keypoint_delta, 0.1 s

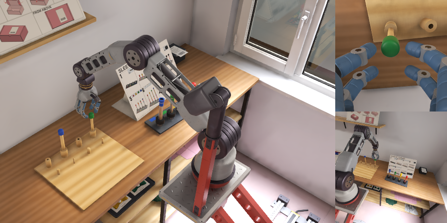R -302 1260 1432, 0 100 0, -70 0 -71, 37, tips 18 -26 147, 18 27 146, -18 27 146, -18 -27 146. Base. Camera 1425, 4 65 76, 100 -6 0

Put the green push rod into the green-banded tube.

R500506500490499490510499510t500504499i500493499m500494499r500507499 B500500500
